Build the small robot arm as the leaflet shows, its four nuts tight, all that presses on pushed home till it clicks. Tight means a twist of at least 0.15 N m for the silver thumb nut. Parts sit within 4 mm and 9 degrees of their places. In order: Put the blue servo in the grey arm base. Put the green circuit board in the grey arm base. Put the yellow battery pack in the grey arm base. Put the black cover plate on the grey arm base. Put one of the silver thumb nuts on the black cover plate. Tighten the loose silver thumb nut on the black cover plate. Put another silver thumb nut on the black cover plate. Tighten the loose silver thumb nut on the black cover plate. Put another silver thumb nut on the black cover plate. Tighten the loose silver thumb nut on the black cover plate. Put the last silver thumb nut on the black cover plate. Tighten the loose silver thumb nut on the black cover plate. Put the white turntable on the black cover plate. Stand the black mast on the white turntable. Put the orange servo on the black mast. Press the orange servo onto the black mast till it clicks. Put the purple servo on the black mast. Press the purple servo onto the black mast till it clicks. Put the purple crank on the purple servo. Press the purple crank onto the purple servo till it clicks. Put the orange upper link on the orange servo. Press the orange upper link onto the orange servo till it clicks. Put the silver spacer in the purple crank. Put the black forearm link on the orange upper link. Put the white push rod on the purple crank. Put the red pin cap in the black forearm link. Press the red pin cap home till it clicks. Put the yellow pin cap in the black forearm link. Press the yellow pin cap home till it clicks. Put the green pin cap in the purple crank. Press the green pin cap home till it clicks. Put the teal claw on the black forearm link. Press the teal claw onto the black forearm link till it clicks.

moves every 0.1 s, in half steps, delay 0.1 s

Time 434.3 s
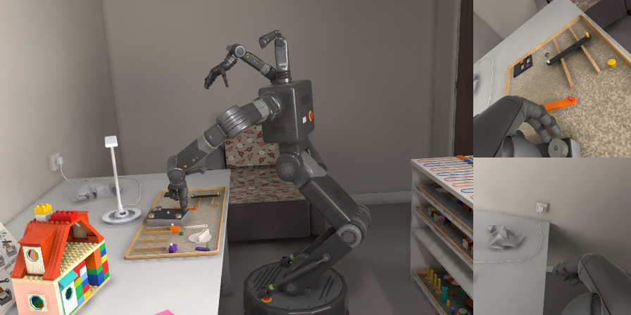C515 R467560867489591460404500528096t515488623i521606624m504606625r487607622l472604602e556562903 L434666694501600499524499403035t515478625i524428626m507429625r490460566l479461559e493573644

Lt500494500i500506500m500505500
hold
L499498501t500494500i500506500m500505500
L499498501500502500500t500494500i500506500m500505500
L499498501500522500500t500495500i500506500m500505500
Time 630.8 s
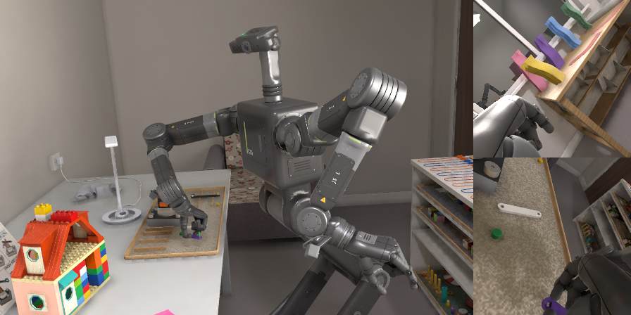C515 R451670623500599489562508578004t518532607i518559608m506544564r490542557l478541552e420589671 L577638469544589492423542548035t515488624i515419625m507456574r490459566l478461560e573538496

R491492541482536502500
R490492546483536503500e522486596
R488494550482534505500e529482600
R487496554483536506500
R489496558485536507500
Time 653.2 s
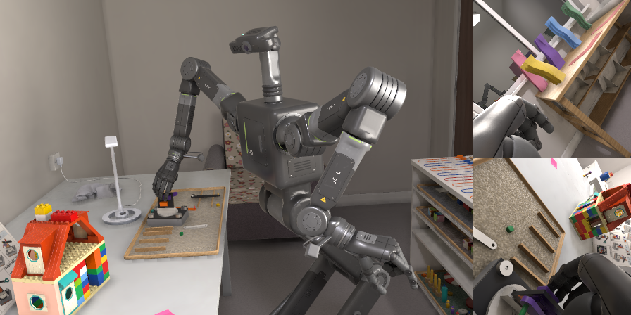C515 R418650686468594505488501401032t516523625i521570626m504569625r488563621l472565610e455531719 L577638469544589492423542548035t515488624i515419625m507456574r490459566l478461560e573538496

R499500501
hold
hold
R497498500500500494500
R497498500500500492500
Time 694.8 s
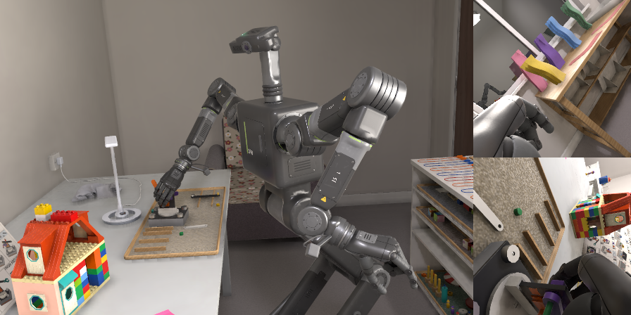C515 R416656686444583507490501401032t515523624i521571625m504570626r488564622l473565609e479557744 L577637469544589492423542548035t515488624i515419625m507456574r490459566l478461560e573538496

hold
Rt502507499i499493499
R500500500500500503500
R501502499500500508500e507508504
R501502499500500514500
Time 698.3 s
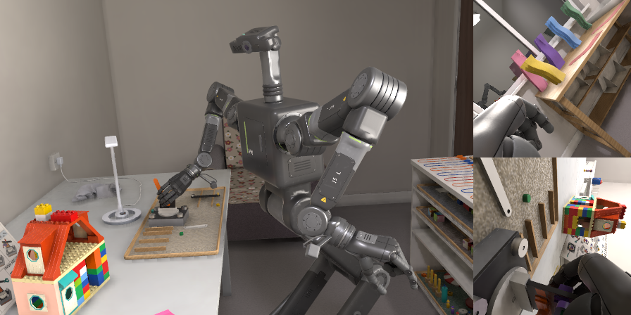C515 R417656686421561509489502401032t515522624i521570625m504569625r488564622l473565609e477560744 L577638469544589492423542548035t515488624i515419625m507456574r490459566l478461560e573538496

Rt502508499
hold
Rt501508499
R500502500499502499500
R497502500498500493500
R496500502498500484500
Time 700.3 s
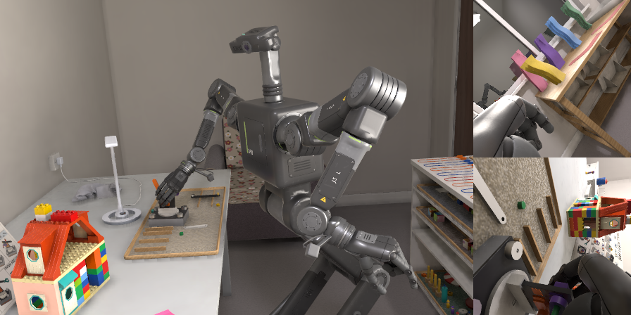C515 R417656686433574508490502401032t516523624i521570626m504569626r488564622l473565609e479557744 L577637469544589492423542548035t515488624i515419625m507456574r490459566l478461560e573538496

R497500500498500482500
R499500501498500487500
R499500501500500494500
R500500500
Rt500507499
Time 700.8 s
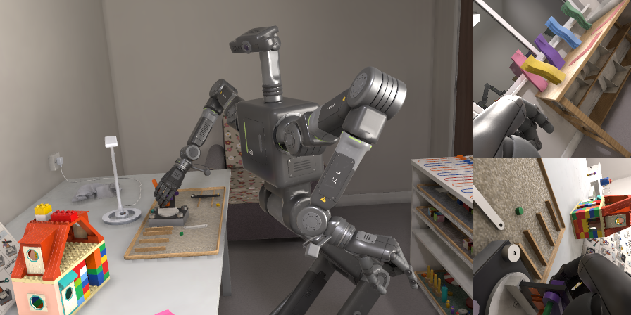C515 R417656686443582507491502400032t516523624i521570626m503569626r488564622l473565609e481558744 L577638469544589492423542548035t515488624i515419625m507456574r490459566l478461560e573538496

hold
hold
R503500500
hold
R503502500
hold
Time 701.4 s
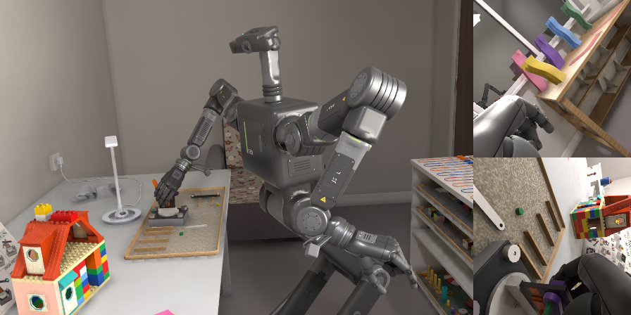C515 R417656686443582507491502400032t515523624i521570626m503570626r488564622l473565609e481558744 L577637469544589492423542548035t515488624i515419625m507456574r490459566l478461560e573538496

hold
R497500500500500500500
hold
hold
R500500500
R497500500
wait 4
Rt500503499i500497499m500498499
Rt500499500i500501500m500501500
Rr500501500l500501500
Rt500498500i500502500m500502500r500502500l500502500
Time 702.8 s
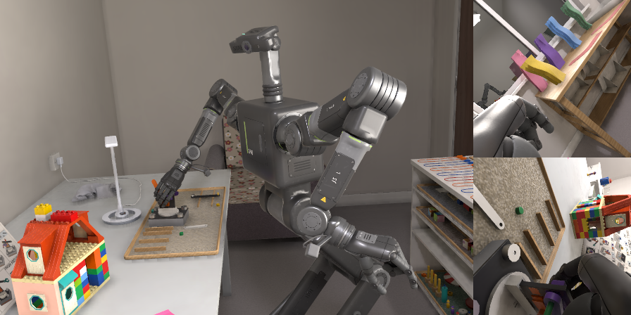C515 R416656686442581507490502400034t515522624i521572626m503571626r488564622l473565609e480558744 L577637469544589492423542548035t515488624i515419625m507456574r490459566l478461560e573538496

Rt500498500i500502500m500502500r500503500l500503500
Rt500496500i500503500m500503500r500504500l500504500
Rt500492500i500508500m500509500r500513500l500513500
Rr500513500l500515500
Rm501506499r500511500
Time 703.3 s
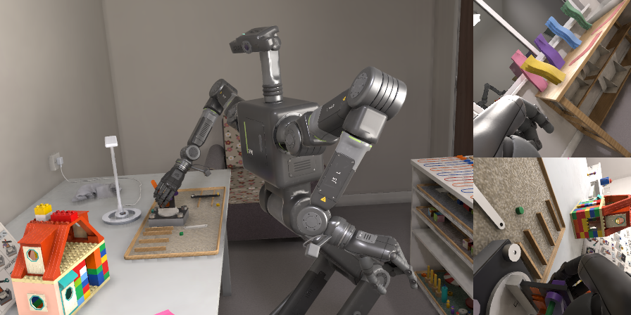C515 R416656686442581507491502400047t515516624i521578626m503578626r488574622l473576610e480558744 L577637469544589492423542548035t515488624i515419625m507456574r490459566l478461560e573538496

hold
hold
hold
hold
R500498500503496494500e484480490
R500496500507492487500e464458480
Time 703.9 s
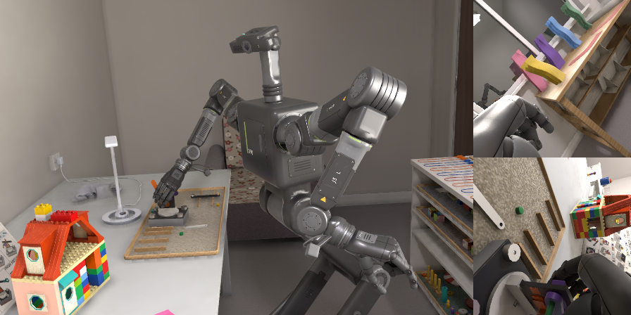C515 R416656686443582507491502400053t515513624i521581626m504581625r488581622l473583609e480558744 L577637469544589492423542548035t515488624i515419625m507456574r490459566l478461560e573538496

R499496501507492484500
R496496499507492484500
R497496497505490486500e442448456
R498498496504492490500
hold
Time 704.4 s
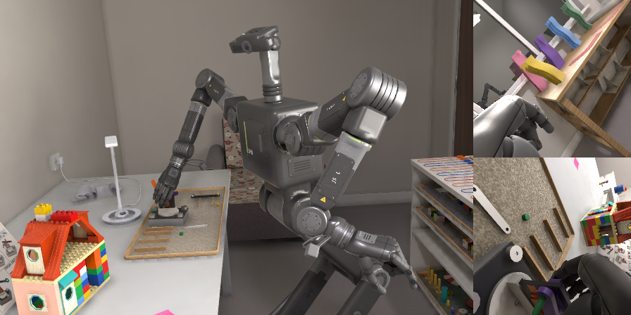C515 R417655686452587508500509400054t515513624i521581626m504581625r488581622l473583609e468546736 L577637469544589492423543548035t515488624i515419625m507456574r490459566l478461560e573538496

hold
Rt500502500i500499499m500499500r500499500
Rt500506500i500495499m500495500r500495500l500496500
Ri500495500
Rt500505500i500495500m500495500r500495500l500496500
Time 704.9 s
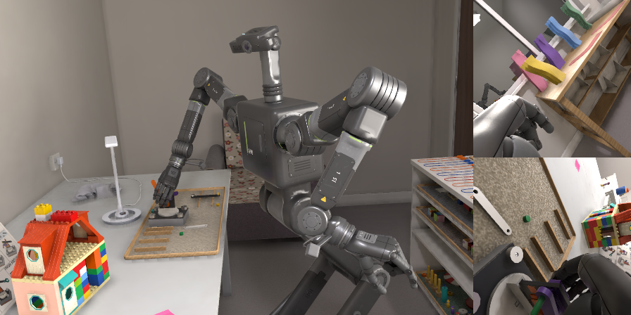C515 R417656686453588508500509400047t515516624i521578625m504579625r488578622l473581609e466544735 L577637469544589491423542548035t515488624i515419625m507456574r490459566l478461560e573538496

Rt500504500i500496500m500495500r500495500l500496500
Rt500503500i500495500m500495500r500495500l500496500
Rt500503500i500496500m500495500r500495500l500496500
Rt500503500i500496500m500496500r500495500l500496500
Rt500504500i500501500m500496500r500495500l500496500
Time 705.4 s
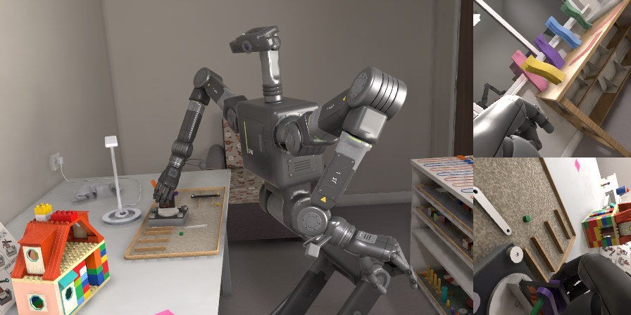C515 R417656686453588508500509400035t515521624i521572625m504571625r488570622l473575609e466544735 L577638469544589492423542548035t515488624i515419625m507456574r490459566l478461560e573538496

Rt500499500m500498500r500495500l500495500
Rt500503500i500497500m500499500r500498500l500495500
Rt501508498i500494499
Rm500498499
Rt501509498i500494499m500496499r500499500l500498500
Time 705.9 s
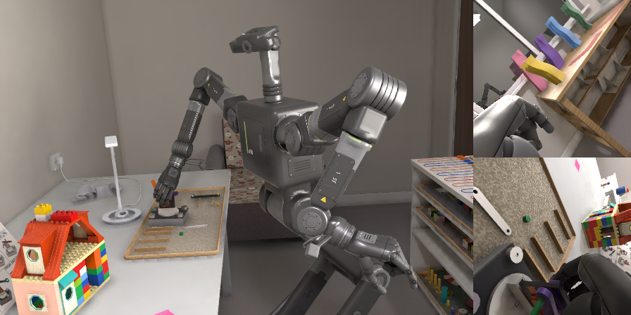C515 R417656686453588508500509400033t515523624i521572625m504570626r488566622l472568609e466544735 L577638469544589492423542548035t515488624i515419625m507456574r490459566l478461560e573538496

Rt500508499
hold
hold
Rm500497499
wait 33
Rm500496499
hold
hold
hold
hold
hold
hold
hold
hold
hold
hold
hold
hold
hold
hold
hold
hold
hold
hold
R499500501500504500500
R500500500500508500500
hold
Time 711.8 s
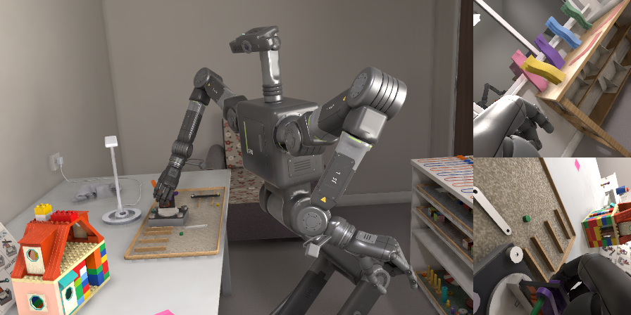C515 R417656686453588508499509400032t515523624i521571625m504570625r488565622l472566609e466545735 L577638469544589492423542548035t515488624i515419625m507456574r490459566l478461560e573538496

R500500500500504500500
hold
R497500500
hold
hold
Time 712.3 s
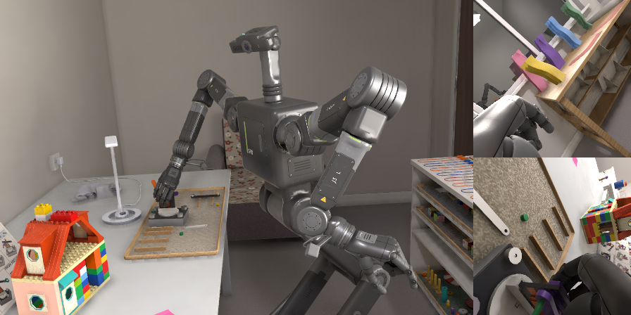C515 R417656686453588510496509400032t514523624i521571625m504570625r488565622l472566609e469547737 L577637469544589492423542548035t515488624i515419625m507456574r490459566l478461560e573538496

R499500501t502508499
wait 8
Rt502508498
hold
hold
R499500501497504500500i499495499
R500500500497508500500
Rt503508499
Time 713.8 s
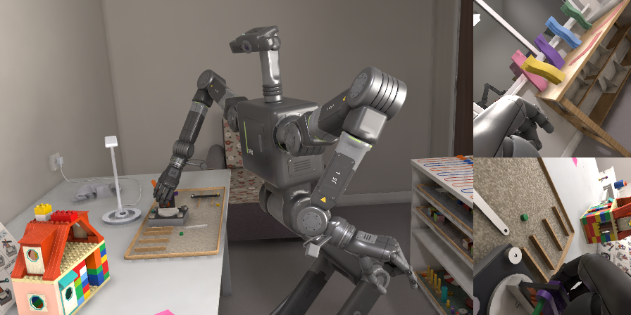C515 R417656686453588509496508400032t514523624i521571625m504570625r488565622l472566609e470547738 L577638469544589492423542548035t515488624i515419625m507456574r490459566l478461560e573538496

Ri500495499
hold
hold
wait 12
Rt504509498
hold
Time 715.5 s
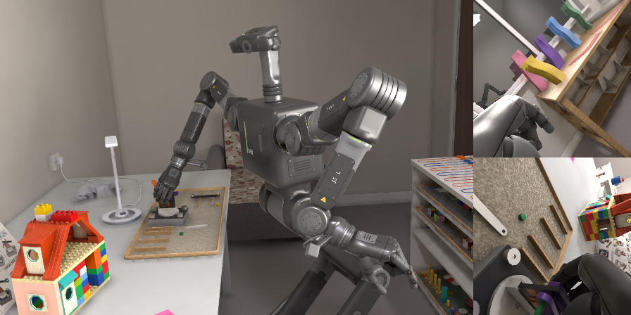C515 R417656686453588510493507401032t515523624i521571625m504570625r488565622l472566609e472549739 L577637469544589492423542548035t515488624i515419625m507456574r490459566l478461560e573538496

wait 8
Rt503508499
hold
Rm500495498
hold
hold
Rm500496499
Rt503507499i500496499
Rt503506499m500497499
Ri500497500
Rt503505499
hold
Rt502505499
Ri500497499
hold
Rt501504499
Ri500498500
Rm501497500
hold
hold
Rm500497499
Rt501504500
hold
hold
hold
hold
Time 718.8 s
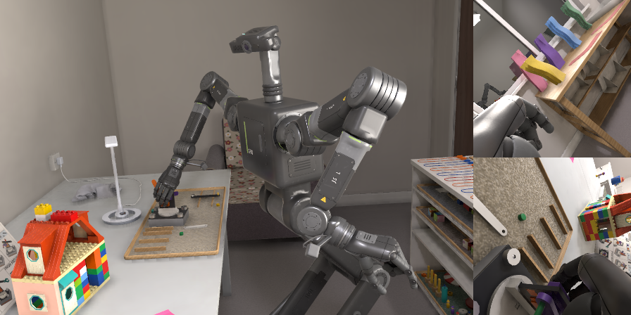C515 R417656686453588510493507401034t515522625i521571626m504570625r488565622l472566609e472549739 L577638469544589492423542548035t515488624i515419625m507456574r490459566l478461560e573538496

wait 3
Rm500498499
Rt500501500i500499500m500499500
Rt500499500i500501500m500501500
Rt500499500i500501500m500501500r500502500l500502500
Rt500498500i500502500m500502500r500503500l500503500
Rt500497500i500503500m500502500r500503500l500503500
Rt500495500i500505500m500505500r500506500l500506500
Rt500492500i500508500m500509500r500513500l500514500
Rm500507500r500513500l500513500
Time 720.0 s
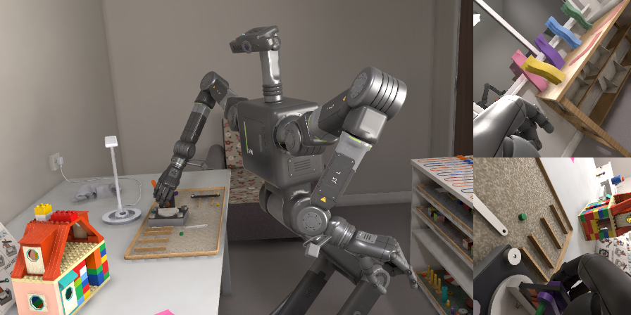C515 R417656686453588510492507401041t515518625i521575626m504574625r488569622l472571609e472549739 L577637469544589492423542548035t515488624i515419625m507456574r490459566l478461560e573538496

Ri500503500
Rt500499500
hold
hold
hold
R494500503498500496500
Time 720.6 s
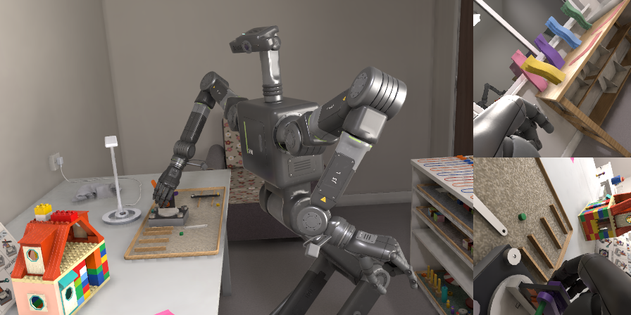C515 R417656686453588510492507401054t515512625i521581626m504581626r488582622l472583609e472549739 L577637469544589492423542548035t515488624i515419625m507456574r490459566l478461560e573538496

R492500503497498492500
R492500500498496487500
R490500499497494483500
R490500499495492482500
R489500500495492479500
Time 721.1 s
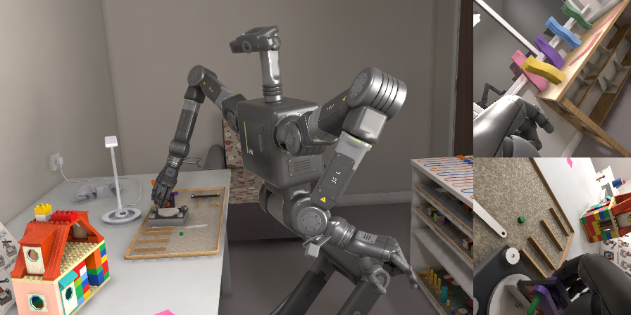C515 R416656686460592507495506400054t515512625i521581626m504581626r488582622l472583609e461541730 L577637469544589491423543548035t515488624i515419625m507456574r490459566l478461560e573538496

R490500502495492479500
R493500502495494485500
hold
hold
hold
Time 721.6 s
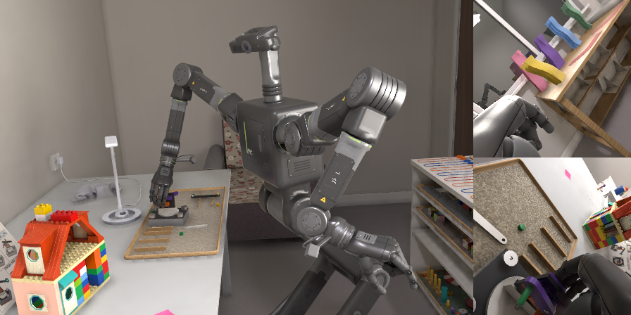C515 R415656686473596502502502400054t515512625i521581626m504581626r488582622l472583609e448536717 L577638469544589492423542548035t515488624i515419625m507456574r490459566l478461560e573538496

hold
Rt500504500i500496500m500496500r500496500l500497500
Rt500505500i500495500m500495500r500495500l500496500
Rt500505500i500495500m500495500r500495500l500496500
Rt500505500i500494500m500495500r500495500l500496500
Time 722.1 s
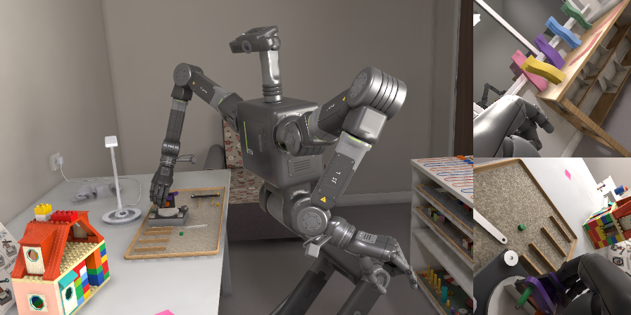C515 R415656686473596502501502400046t515516625i521577626m504577626r488578622l472580609e448536717 L577638469544589492423542548035t515488624i515419625m507456574r490459566l478461560e573538496

Rt500504500i500494500m500495500r500495500l500496500
Rt500504500i500493500m500495500r500495500l500496500
Rt500504500i500498500m500495500r500495500l500496500
Rt500505500m500495500r500495500l500496500
R497500500t500502500i500499499m500494500r500495500l500496500
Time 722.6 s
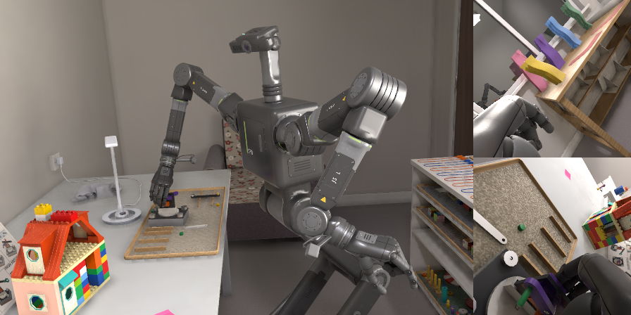C515 R415656686473596502501502400034t515521625i521572626m504569626r488570622l472574609e448536717 L577638469544589492423542548035t515488624i515419625m507456574r490459566l478461560e573538496

Rt500500499m500497500r500495500l500495500
Rt500505499i500494499m500500499r500495500l500493500
Rt500507498
Rt500507499m500500499
Rt500506499
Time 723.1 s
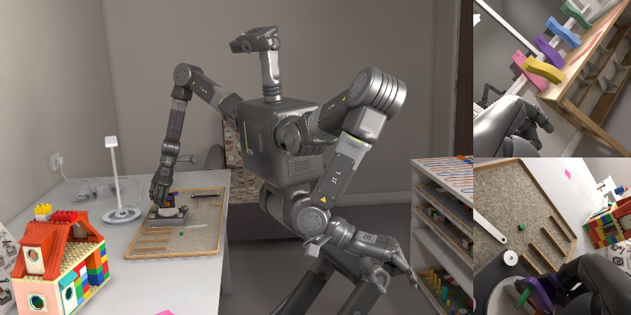C515 R415656686473596502501502400031t515523624i521571626m504568625r488563622l472565609e448536717 L577638469544589492423542548035t515488624i515419625m507456574r490459566l478461560e573538496

hold
Rt500505499m500499500
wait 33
Rt499505500
hold
hold
Rt500505499
hold
hold
hold
hold
hold
hold
hold
hold
hold
hold
hold
hold
hold
hold
hold
R500500500502500507500
R503500500503500514500
R503500500502502518500
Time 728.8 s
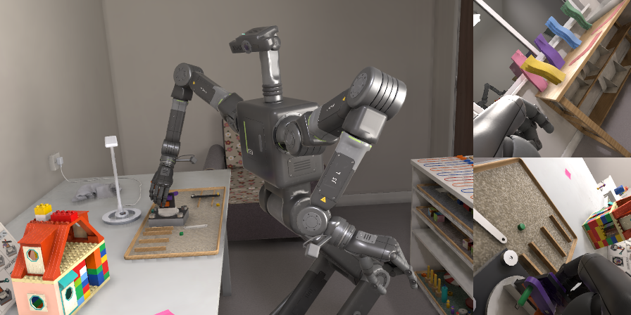C515 R415656686471596502501503400031t515523625i521571626m504567625r488563622l472565609e449536718 L577638469544589492423542548035t515488624i515419625m507456574r490459566l478461560e573538496

R503500500503502520500
R503500500503502520500
R503500500502502518500
R501500499m500498499
R500500500502500504500
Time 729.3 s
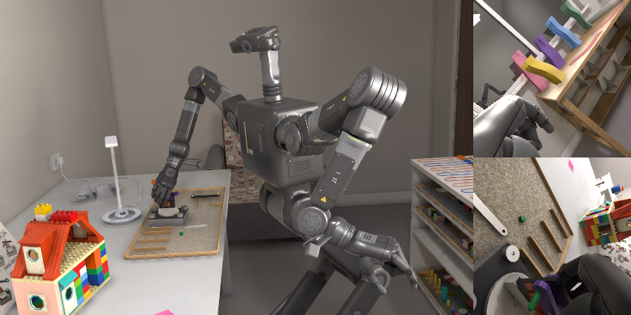C515 R415656686456590505499505400031t515523625i521571626m504568625r488563622l472565609e462543732 L577638469544589492423542548035t515488624i515419625m507456574r490459566l478461560e573538496

hold
hold
hold
Rt501505499
hold
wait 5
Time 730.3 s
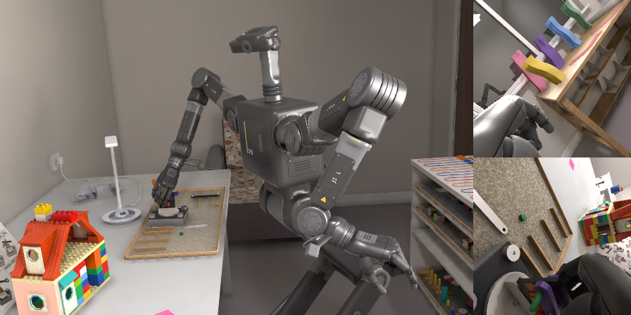C515 R415656686454589505499505400031t515523624i521571626m504568626r488563622l472565609e464544734 L577638469544589492423542548035t515488624i515419625m507456574r490459566l478461560e573538496

Rm501499500
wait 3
Rm500498499
R499500501501500501500
R499500504502504507500
R501500501503506511500
R502498507505506513500
R502498507504504510500
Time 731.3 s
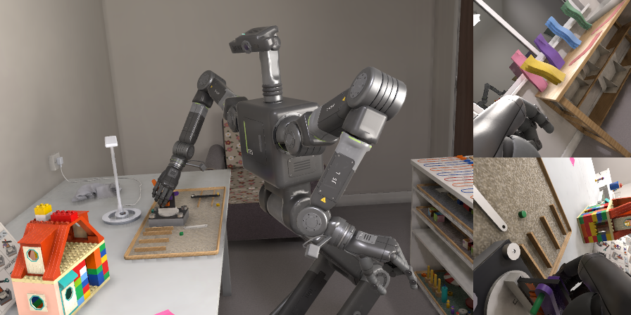C515 R416656686450586508496506400031t515523624i521572626m504568625r488563622l472565609e469548738 L577638469544589492423542548035t515488624i515419625m507456574r490459566l478461560e573538496

R501502501503502508500
R500504494t500503500
R500502494
R500502497
Rt501505499
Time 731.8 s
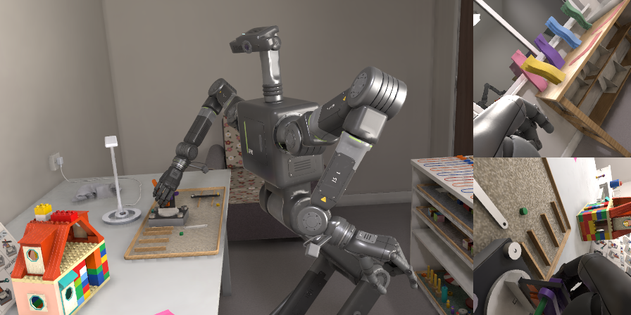C515 R416656686446583510494508400032t515523625i521571626m504568626r488563622l472565609e480558744 L577637469544589492423542548035t515488624i515419625m507456574r490459566l478461560e573538496

hold
hold
hold
hold
Rt502505499
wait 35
Rt501502500i500498500m500499500
Rt500499500i500501500m500501500
Rr500501500l500501500
Rt500498500i500502500m500502500r500502500l500502500
R497498500t500498500i500502500m500502500r500503500l500503500
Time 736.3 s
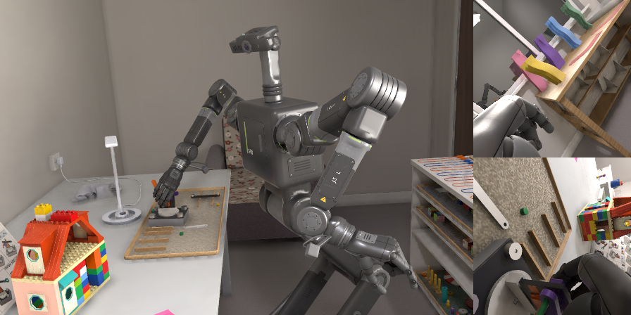C515 R416656686446583510494508400035t515522624i521573626m504570626r488563622l472566609e480558744 L577637469544589492423542548035t515488624i515419625m507456574r490459566l478461560e573538496

Rt500496500i500503500m500503500r500504500l500504500
Rt500492500i500507500m500511499r500512500l500513500
Ri500507499r500513500l500513500
Rr500512500l501511499
R499500499m500502500l501506499
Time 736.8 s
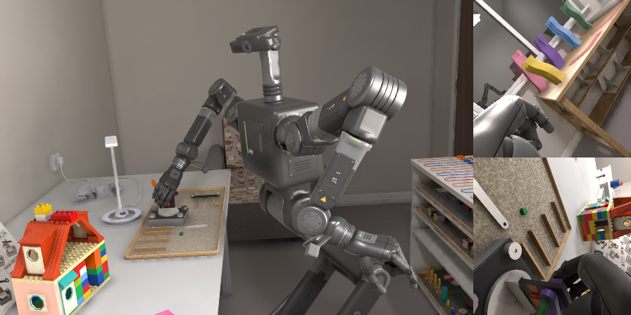C515 R416656686446583510494508400052t515514624i521580625m504581625r488577622l472580610e480558744 L577637469544589492423542548035t515488624i515419625m507456574r490459566l478461560e573538496

hold
Rl500501500
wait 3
R497498506
R496498507499496499500
R496500502500492497500e444444466
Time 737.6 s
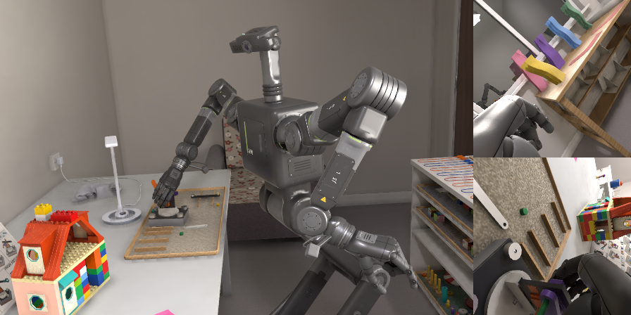C515 R416656686446583510494508400054t515513624i521582625m504582625r488581622l472584609e479557744 L577637469544589492423542548035t515488624i515419625m507456574r490459566l478461560e573538496

R497502494498492496500
R496502496498494496500
R496500499497494497500
R496500502498490496500
R494500503497484492500
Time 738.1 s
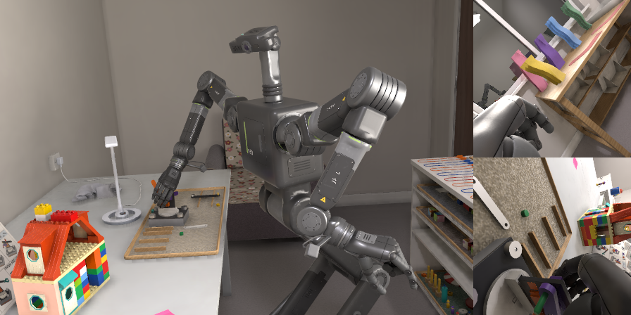C515 R415656686447585506500507400054t515513624i521582625m504582625r488581622l472584609e468548737 L577638469544589492423542548035t515488624i515419625m507456574r490459566l478461560e573538496

R492500503496480490500
R492500500494478489500
R494500500496482490500
R497500500
hold
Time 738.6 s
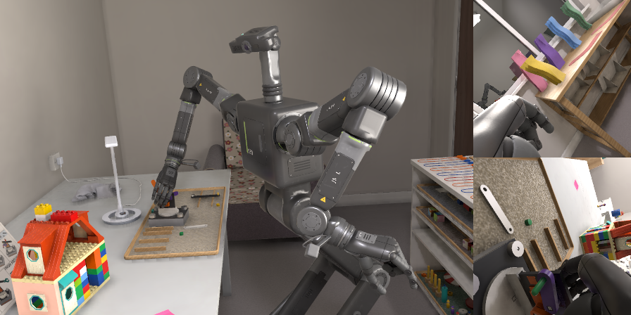C515 R414656686454589494516502401054t515513624i521582625m504582625r488581622l472584609e456541726 L577638469544589492423542548035t515488624i515419625m507456574r490459566l478461560e573538496

hold
Rt500505500i500495500m500495500r500495500l500494500
hold
Rt500505500i500495500m500495500r500495500l500494500
Rt500504500i500495500m500495500r500495500l500494500
